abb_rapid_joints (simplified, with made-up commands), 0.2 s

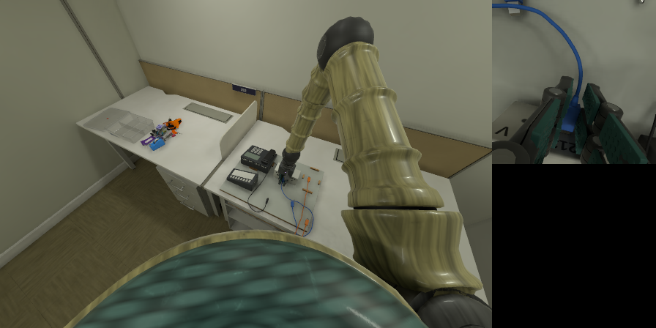R joints 113 9 -2 106 -9 -8 35, 647 -305 70, -2 0 -100, 58 81 -1, 15. Torso joints 805. Camera 126 -10 899, 63 -8 -77, -13 -99 0
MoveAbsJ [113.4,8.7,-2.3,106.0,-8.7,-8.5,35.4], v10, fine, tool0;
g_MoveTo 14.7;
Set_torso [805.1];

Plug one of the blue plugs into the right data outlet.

MoveAbsJ [112.9,9.1,-2.2,104.8,-8.9,-9.2,35.1], v30, fine, tool0;
g_MoveTo 7.4;
